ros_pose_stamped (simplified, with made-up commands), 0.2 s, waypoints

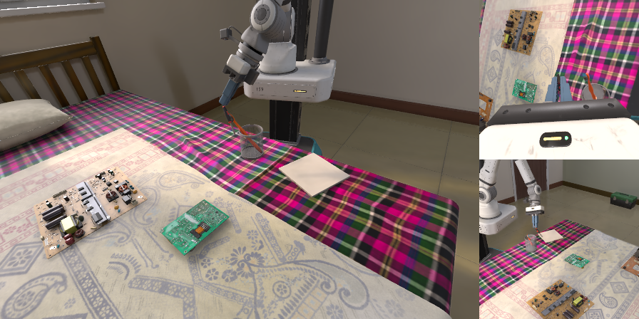R 455 -54 226, 25 -51 -82, -96 -1 -29, 5. Camera 994 228 455, -73 -35 -59, -37 92 -8
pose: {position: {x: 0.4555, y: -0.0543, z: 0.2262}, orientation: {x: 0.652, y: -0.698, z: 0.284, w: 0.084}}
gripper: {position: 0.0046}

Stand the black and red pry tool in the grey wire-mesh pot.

pose: {position: {x: 0.4262, y: -0.0424, z: 0.2267}, orientation: {x: 0.686, y: -0.655, z: 0.282, w: 0.144}}
gripper: {position: 0.0000}
